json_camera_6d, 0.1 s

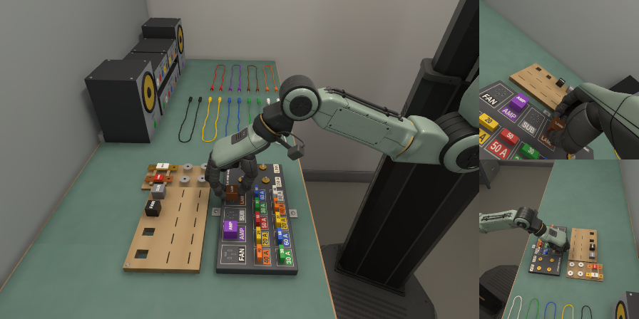R -19 71 656, -3 78 63, -100 -2 -3, 23, tips 20 35 148, 30 76 150, 8 76 150, -13 52 67. Base. Camera 525, 2 -77 -63
{"arm": {"position": [-0.019, 0.071, 0.656], "rotation": [0.008, 0.630, -0.777, -0.999, -0.021, -0.027], "gripper": 0.023, "thumb": [0.020, 0.035, 0.148], "index": [0.030, 0.076, 0.150], "middle": [0.008, 0.076, 0.150], "ring": [-0.013, 0.052, 0.067]}, "base": [0.000, 0.000, 0.000]}

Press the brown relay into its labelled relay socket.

{"arm": {"position": [-0.019, 0.075, 0.659], "rotation": [0.007, 0.630, -0.776, -1.000, -0.019, -0.025], "gripper": 0.008, "thumb": [0.021, 0.051, 0.144], "index": [0.030, 0.067, 0.148], "middle": [0.008, 0.068, 0.147], "ring": [-0.013, 0.052, 0.067]}, "base": [0.000, 0.000, 0.000]}
